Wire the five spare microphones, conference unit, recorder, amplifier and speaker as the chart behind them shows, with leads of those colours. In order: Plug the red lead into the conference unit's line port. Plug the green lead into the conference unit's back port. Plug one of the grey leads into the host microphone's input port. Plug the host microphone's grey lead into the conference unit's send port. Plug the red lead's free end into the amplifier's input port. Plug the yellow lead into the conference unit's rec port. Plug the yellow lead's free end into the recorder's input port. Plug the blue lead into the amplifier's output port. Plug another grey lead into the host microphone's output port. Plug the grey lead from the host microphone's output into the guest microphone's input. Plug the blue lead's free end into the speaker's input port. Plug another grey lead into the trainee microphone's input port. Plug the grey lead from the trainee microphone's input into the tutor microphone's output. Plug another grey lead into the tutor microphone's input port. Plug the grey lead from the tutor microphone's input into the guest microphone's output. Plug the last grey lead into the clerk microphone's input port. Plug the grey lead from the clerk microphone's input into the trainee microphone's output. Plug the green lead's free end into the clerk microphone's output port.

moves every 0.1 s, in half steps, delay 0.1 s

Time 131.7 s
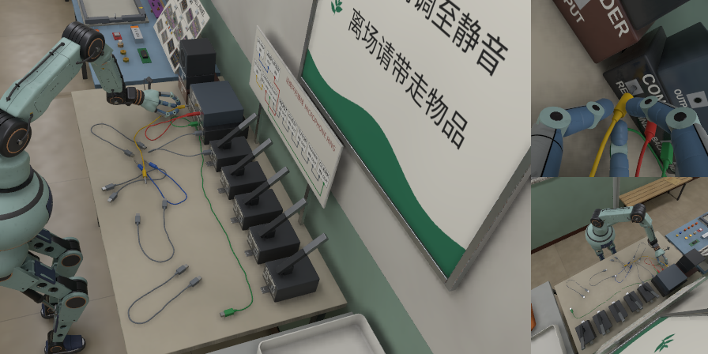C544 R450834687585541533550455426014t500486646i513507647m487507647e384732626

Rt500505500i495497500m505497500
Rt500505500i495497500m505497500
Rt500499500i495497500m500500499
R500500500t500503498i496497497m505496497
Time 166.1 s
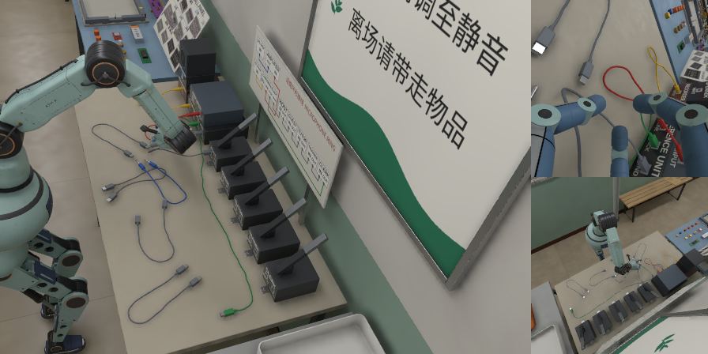C544 R443816616454556569556458571032t500476647i521512646m479512647e417713565

R509526392494452498500
R504554428496464498500
R498576466498476498500
R496570488498486500500
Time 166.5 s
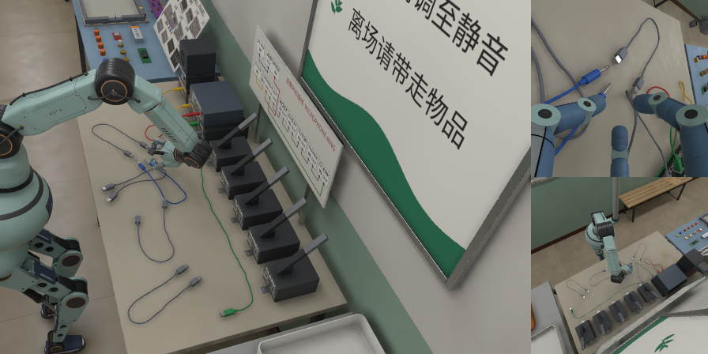C544 R443827600438558554535459584032t500476647i521512646m479512647e424725561

R496544498
R498520500
hold
hold
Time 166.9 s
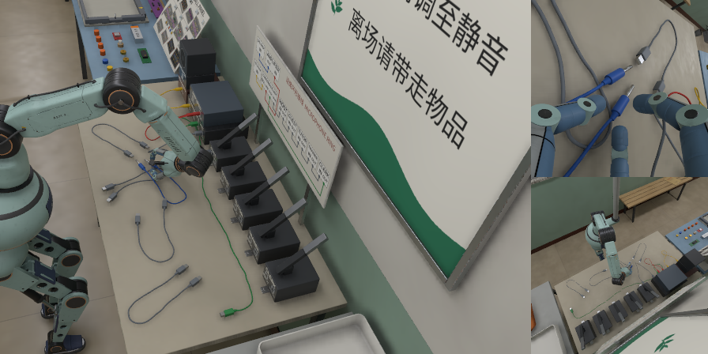C544 R442832599437558552533459585032t500476647i521512646m479512647e426729562

R490504518500496498500
R482510534500494498500
R480512540500492500500
R480512536500492500500m501499500
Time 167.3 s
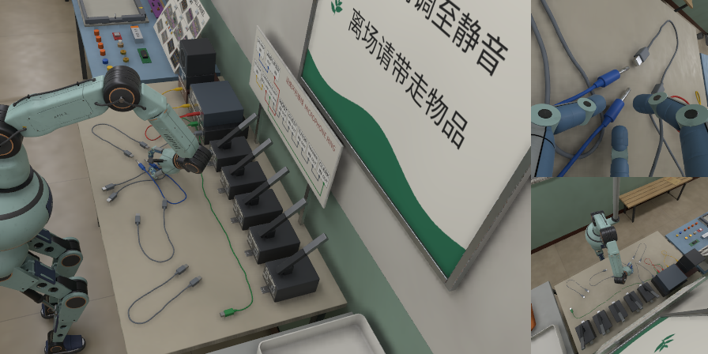C544 R439834605435558549529459587032t500476647i521512646m479512647e426729566

R486516526500494500500t500504499i496498499m505497498
R490520512t500502500i498499500m502499500
R496518504t500503499i496498499m504498499
R498512500t500499500i501501500m499500500
